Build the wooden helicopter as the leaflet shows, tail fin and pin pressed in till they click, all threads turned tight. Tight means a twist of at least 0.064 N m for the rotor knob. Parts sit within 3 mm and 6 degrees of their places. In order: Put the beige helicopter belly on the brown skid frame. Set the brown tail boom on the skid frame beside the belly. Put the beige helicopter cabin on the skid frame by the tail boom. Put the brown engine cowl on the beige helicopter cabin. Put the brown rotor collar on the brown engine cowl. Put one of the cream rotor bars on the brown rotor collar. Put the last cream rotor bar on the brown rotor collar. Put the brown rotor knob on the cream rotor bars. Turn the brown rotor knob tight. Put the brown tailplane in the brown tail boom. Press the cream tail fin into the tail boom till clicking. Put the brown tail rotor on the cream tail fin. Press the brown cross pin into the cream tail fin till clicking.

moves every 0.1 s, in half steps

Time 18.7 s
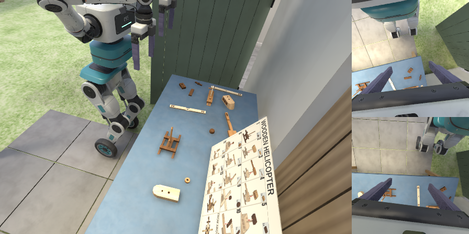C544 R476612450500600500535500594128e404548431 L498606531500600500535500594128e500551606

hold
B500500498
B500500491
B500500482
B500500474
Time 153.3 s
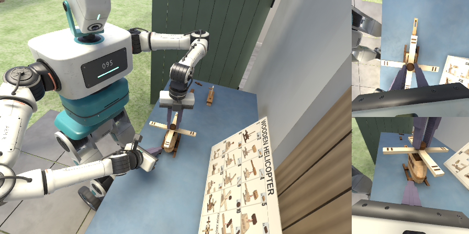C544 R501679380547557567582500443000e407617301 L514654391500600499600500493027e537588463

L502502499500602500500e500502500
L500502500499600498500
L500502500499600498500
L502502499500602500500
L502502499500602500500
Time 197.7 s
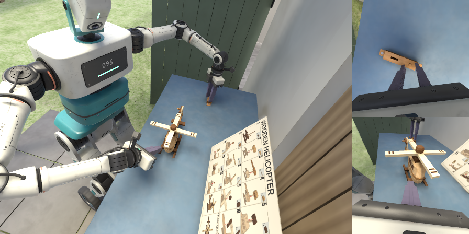C544 R501676379548559565580500441000e406613300 L571679480501600500526500403034e516600530

hold
hold
L500500500
hold
hold
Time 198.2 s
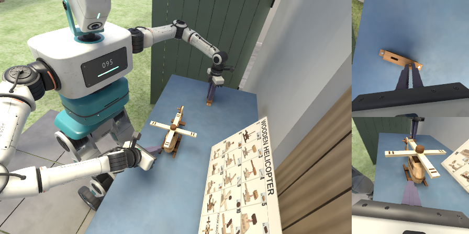C544 R501676379548559565580500441000e406613300 L571679480501600500526499403010e516600530

hold
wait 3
L500478500
L497452499500502500500
L488432490501506502500
L477424479501512502500
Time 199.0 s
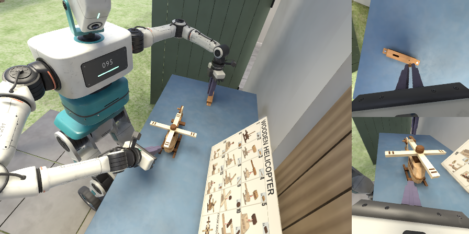C544 R501676379548559565580500441000e406613300 L569667478501600500523499403010e515599531

L460428461500518500500
L443438449500520500500
L433452441501522502500
L430464437501524502500
L426474433501524502500e518488480
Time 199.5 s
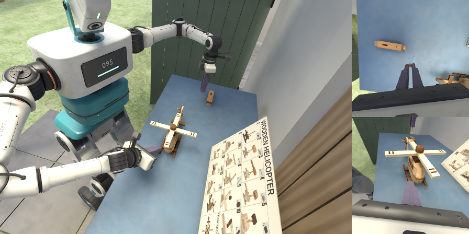C544 R501676379548559565580500441000e406613300 L553653463502600500502500400010e516597529

L426480432499524503500e521486475
L425486430499524503500e527486469
L426492432501524502500
L424496432501522502500
L424504432498520501500
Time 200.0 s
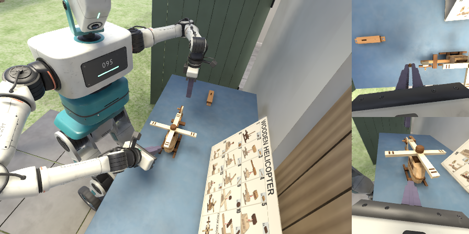C544 R501676379548559565580500441000e406613300 L534650446501600501481501402010e525593519

L429514435498516501500
L437522440499512503500
L460528461e520498463
L482528485498502501500
L495518498
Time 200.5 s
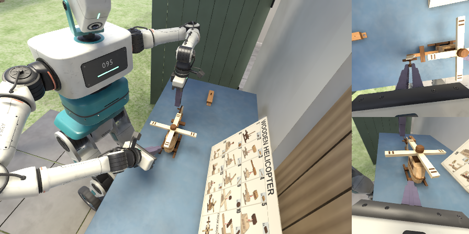C544 R501676379548559565580500441000e406613300 L520657433501600500472500404010e531593507

L500506500
hold
hold
L500500500
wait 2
R503508503
R505516509500498500500
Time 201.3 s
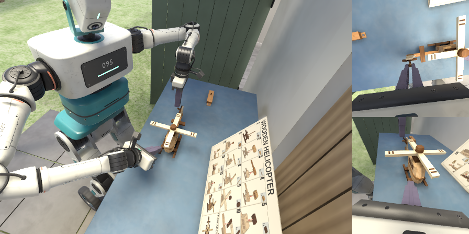C544 R501677379548559565580500441000e406614300 L520657433501600500472500404010e531593508

R505520509
R504518505500498500500
R501514502 L500504500
R500516500 L502508499499500498500
R497518499
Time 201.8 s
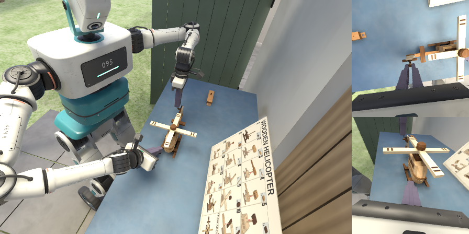C544 R502679380548558566581499442000e408616301 L520658433502600499472500404010e531593508

hold
hold
hold
hold
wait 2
L502504499
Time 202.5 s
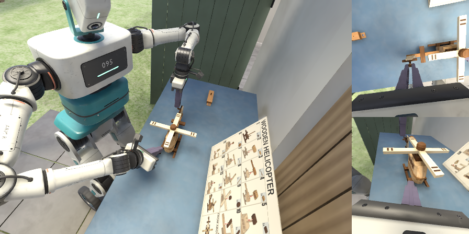C544 R502679380548557567581499442000e407617301 L520658433502600499472500404010e531593508

L502508499498498501500
L502508499
L501508502498500501500
L501510502498500501500
L501510502498500501500
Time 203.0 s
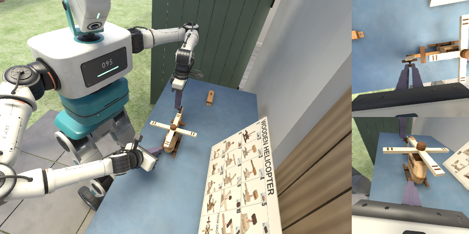C544 R502679380548557567581499442000e407617301 L520660433501600497473498404010e531595509

L500508500
hold
hold
hold
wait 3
L500506500499500503500
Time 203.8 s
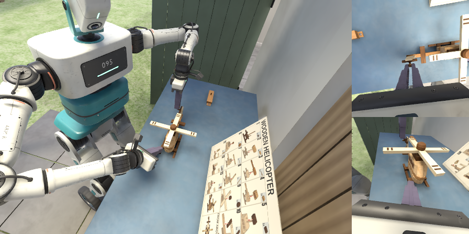C544 R502679380548557567581499442000e407617301 L520661433501600497473497404010e530595510

L500510500
L498514501498498501500
L498516501
L500518500499500503500
L500520500
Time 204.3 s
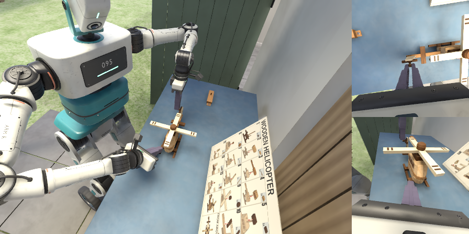C544 R502679380548557567581499442000e407617301 L520662434501600495474495404010e530596511

L500522500499500503500
L500524500
hold
L498518501
hold
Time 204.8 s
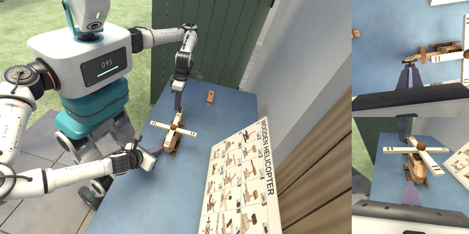C544 R502679380548557567581499442000e407617301 L520664434502600494474494404010e529596512

hold
L500508500
L499502498505500502500
L499496498
L499490498504500500500
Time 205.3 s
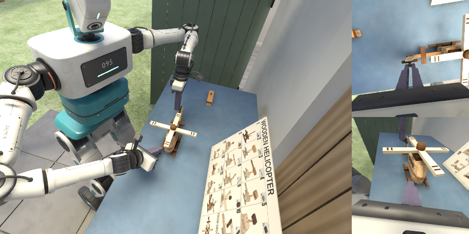C544 R502679380548557567581499442000e407617301 L520663433501600496474496404010e530596510

L499486498504500500500
L499486498506500498500
L502492499
hold
hold
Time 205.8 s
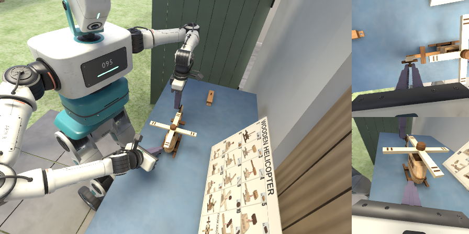C544 R502679380548557567581499442000e407617301 L519660433502600499474499404010e531595508

L501500502
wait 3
L500504500
R495516498 L498508501500502500510
R494506496 L500508500500502500509
R493494492
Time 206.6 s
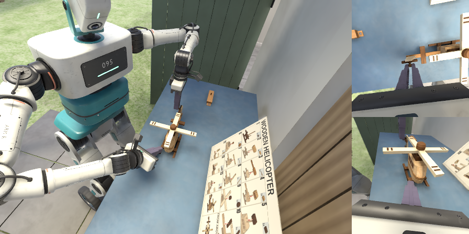C544 R502679380548558566581500442000e407616301 L519661433502600499473499404010e531595508

R493484492
R495478493
R497486497
R499494496 L500496500
R495484491 L500476500
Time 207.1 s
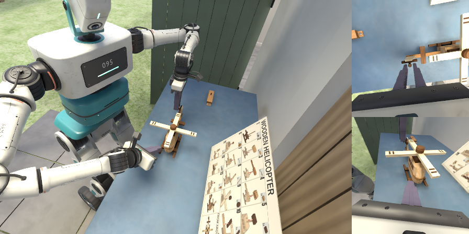C544 R500676379547559566581500442000e405614300 L519661433502600499473499404019e531595508

R490464485500500500510 L500452500500500500517
R487444481 L500428500e499468496
R487428483500500500529 L500414500501500502521
R488416485 L500424500
R489416487500500500511 L500446500
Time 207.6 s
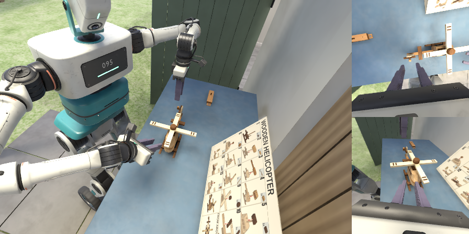C544 R497659374547559566581500442029e398606298 L519642433501600499473499404040e531588507

R492444490 L500472500
R495480493
R499508496
R499522498
R500516500
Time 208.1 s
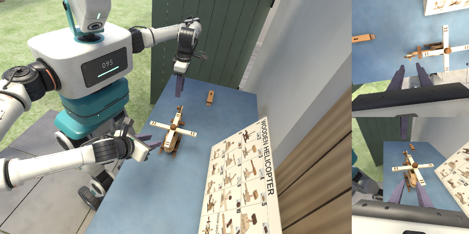C544 R496654372547559566581500442040e396604298 L519639433501600499473499404040e531587506

R500506500
hold
hold
hold
hold
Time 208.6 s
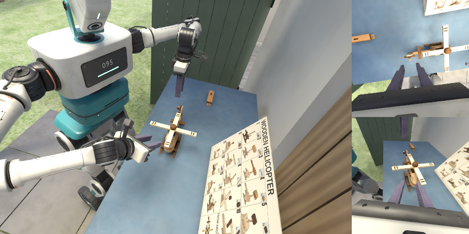C544 R496655372547559566581500442040e396605298 L519639433501600499473499404040e531587506

hold
hold
hold
hold
hold
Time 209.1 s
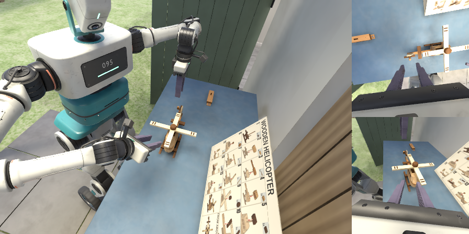C544 R496655372547559566581500442040e396605298 L519639433501600499473499404040e531587506

done
